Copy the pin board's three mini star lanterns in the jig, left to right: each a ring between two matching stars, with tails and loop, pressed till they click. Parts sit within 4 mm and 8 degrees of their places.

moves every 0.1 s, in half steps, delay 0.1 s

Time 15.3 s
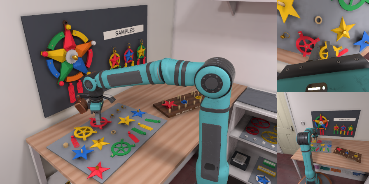C526 R444662483501600500501500400025

R482534488500498502500
R494530494
R500520498
hold
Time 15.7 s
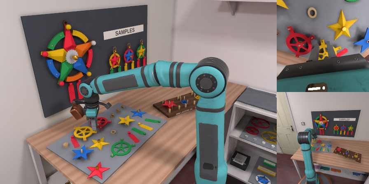C526 R441668481500600500502500400025

hold
hold
R500508502
R498520504
R498530504
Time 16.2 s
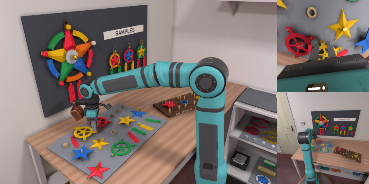C526 R441669482500600500502500400025

R500528502
R502520500
hold
R502502498
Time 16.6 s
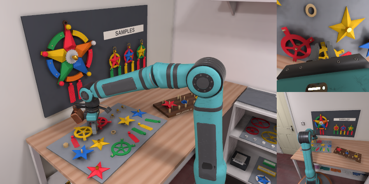C526 R441674482500600500502500400025

hold
R502498498500502500484
hold
hold
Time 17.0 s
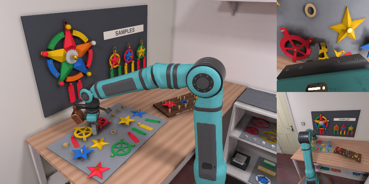C526 R441674482500600500501500400013

hold
hold
R502498500500500500496
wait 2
R502480500
R504460500
R520434508
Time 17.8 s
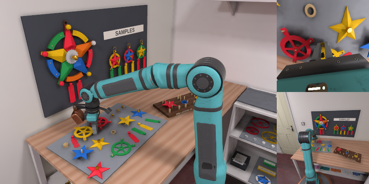C526 R441671482500600500501500400013

R542424518
R572430535500502500500
R596450545500504500500
R610474551500508500500
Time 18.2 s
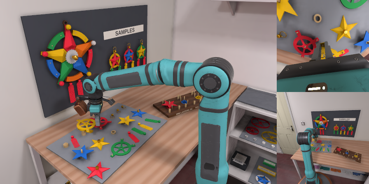C526 R449660486500600500500500400013

R614488554500512500500
R613494554502514498500
R614498554502514498500
R613498553502514498500
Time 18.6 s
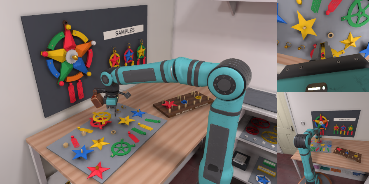C526 R470658496499600500493499400013

R615500555502514500500
R614498554502514500500
R616500554502514498500
R615498553500514498500
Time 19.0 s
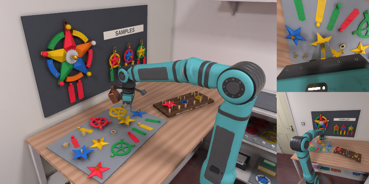C526 R490658506499600500484500401013

R615500555500514498500
R615498555502514500500
R614498555502514498500
R614498555501514498500
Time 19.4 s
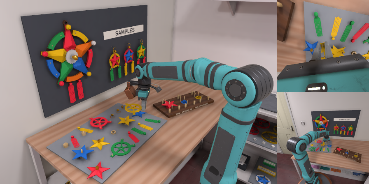C526 R511658516499600500475499403013

R614500554501514498500
R616498554501514498500
R616498554501514497500
R615498554501514497500
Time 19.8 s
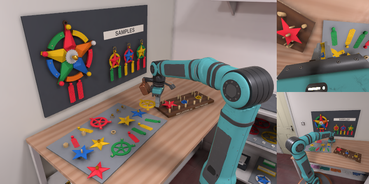C526 R532658526499600500467500406013

R614500554502512499500
R606502551500510500500
R595504545
R574506536501504497500
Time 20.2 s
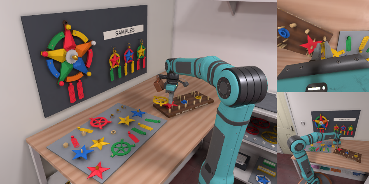C526 R552659536499600500460499408013

R554508524
R535514515
R522518510
hold
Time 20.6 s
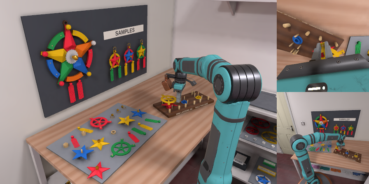C526 R561661540500600500459500409013

R504504500
hold
hold
R502502499
R502506499
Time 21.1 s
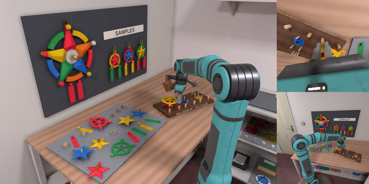C526 R562662541500600500459500409013

R502510499
R502512499
R502514499
R501514497
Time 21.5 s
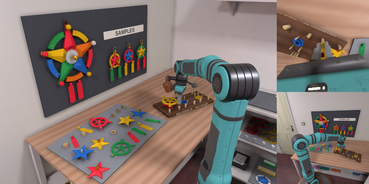C526 R562665541500600500459500409013

R499514498
R499512498
R501512497
R501508497
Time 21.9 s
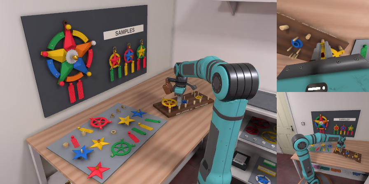C526 R562668541500600500459500409013

R501504497
hold
hold
hold
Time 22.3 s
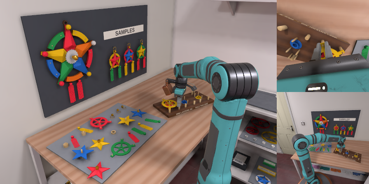C526 R562669541500600500459500409013

R501498497500500500513
hold
hold
hold
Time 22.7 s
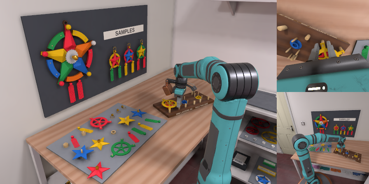C526 R562669541500600500459500409026

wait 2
R501478497
R496460491500500500503
R475444469
R452446443500504500500
R432456419500510500500
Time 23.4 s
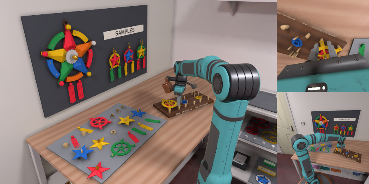C526 R560662538500600500459500409029

R422474408500516500500
R417488402500522500500
R415496400498528501500
R415498398499532503500
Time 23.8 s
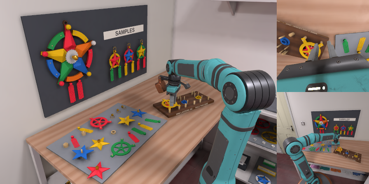C526 R545658522501600500449501414029

R416500399499532503500
R416498400500532503500
R415498401498532501500
R415500402498532501500
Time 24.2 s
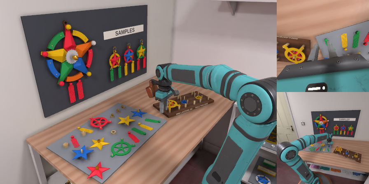C526 R530657504500600500433501426029

R416500400499532501500
R415498400499534501500
R414498400499534502500
R415500400499532502500
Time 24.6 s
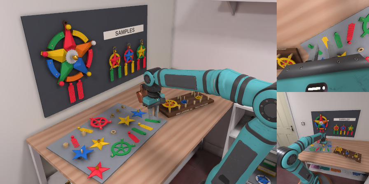C526 R514657486501600500419501441029

R415500401499532502500
R415500401499532502500
R413498400499534502500
R414500401499532502500
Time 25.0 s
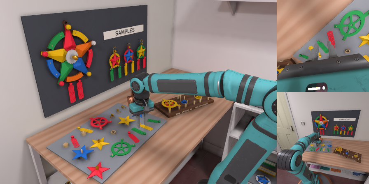C526 R498658468501600501409501459029

R414500401499532502500
R414500401499532502500
R415498401498534501500
R416498401498534501500
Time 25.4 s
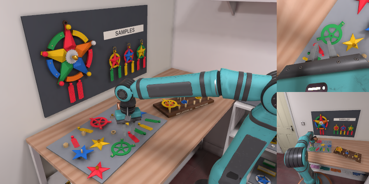C526 R483658451501600501402501478029

R415500400498532502500
R415502400498530502500
R414508402498526502500
R422520409498520502500
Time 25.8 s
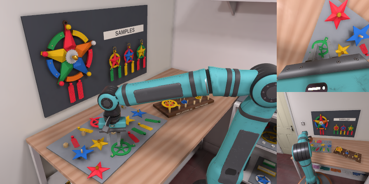C526 R465658430500600501400500500029

R432530422498514502500
R452538443
R470540465498504500500
R485538483
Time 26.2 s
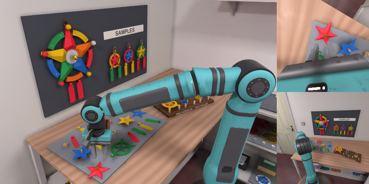C526 R456663420500600500400500506029

R493532492
R500520498
R502508500
hold
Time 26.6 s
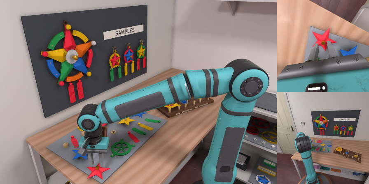C526 R454669418500600500400500507029

hold
R500506500
R498512500500502500500
R498520500
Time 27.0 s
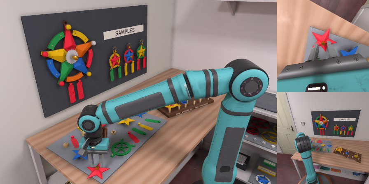C526 R454670418500600500400500507029

R500518502
R502514502
R502508500
hold
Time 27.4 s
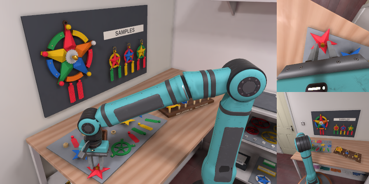C526 R454673418500600500400500508029

hold
hold
R502498500500500502478
hold
hold
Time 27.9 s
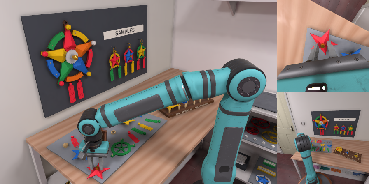C526 R454674418500600500400500508014

hold
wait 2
R502478502
R504456504
R513428515
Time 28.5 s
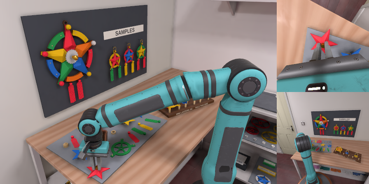C526 R454672418500600500400500508013

R524414530
R542418555500498500500
R558436578500494500500
R569462593502490500500
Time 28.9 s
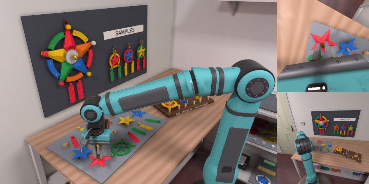C526 R460657427499600499400499506013

R575480601502488498500
R577492603502486498500
R579498604502484498500
R578500604502482500500
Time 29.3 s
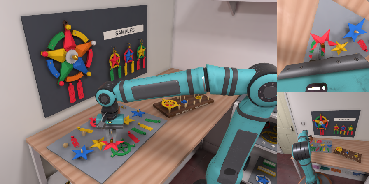C526 R472654443500600499400500499013

R578500604502482500500
R577498604502484500500
R578500605502484500500
R578500605502484498500
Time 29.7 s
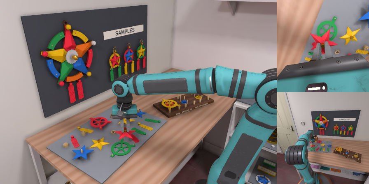C526 R488654464499600499401499487013

R577500605502482498500
R577500605502482498500
R578500606502482498500
R578498605502484498500
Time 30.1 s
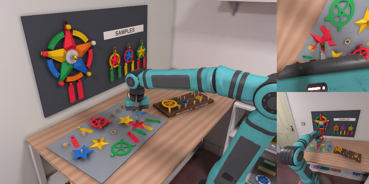C526 R501654483500600499403499476013

R578498603502484499500
R578498604502484499500
R580500605502482499500
R577500605503482499500
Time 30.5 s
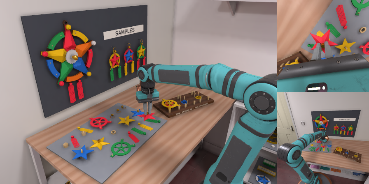C526 R515654502500600499406499467013

R577500606503482499500
R577500605503484499500
R578500604501484498500
R578500603501484498500
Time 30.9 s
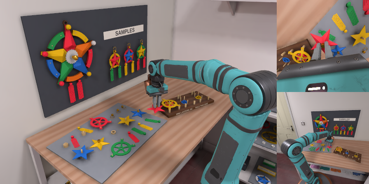C526 R527654519499600500409499458013

R577502603501486498500
R572502597503490499500
R564504587503492499500
R552506568
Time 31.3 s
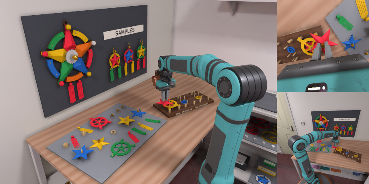C526 R541655537500600500413500451013

R538508550
R524514530
R515516518500500500500
R507514509
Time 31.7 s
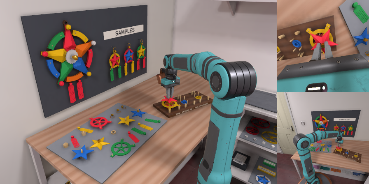C526 R548657547500600500414500449013

hold
hold
hold
R501500498
R501504498
